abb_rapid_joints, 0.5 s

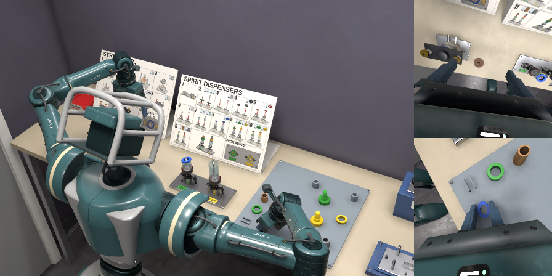R joints 106 85 -128 122 -78 48 -46, 359 -277 905, 15 48 -87, 95 -30 -1, 27. L joints 122 57 -108 92 -73 99 -147, 467 333 1121, 0 0 -100, 0 -100 0, 110. Torso joints 410. Base. Camera -631 -781 2175, 64 45 -62, 53 -85 -7
T_ROB_R: MoveAbsJ [106.4,84.9,-127.8,121.9,-78.0,48.0,-45.8], vmax, fine, tool0;
T_ROB_R: g_MoveTo 26.6;
T_ROB_L: MoveAbsJ [121.8,57.3,-107.6,91.8,-72.9,98.9,-146.7], vmax, fine, tool0;
T_ROB_L: g_MoveTo 110.0;
Set_torso [410.0];
Set_base [0.0,0.0,0.0];

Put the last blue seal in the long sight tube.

T_ROB_R: MoveAbsJ [107.6,85.7,-126.3,122.7,-77.4,50.4,-44.9], vmax, fine, tool0;
T_ROB_R: g_MoveTo 18.7;
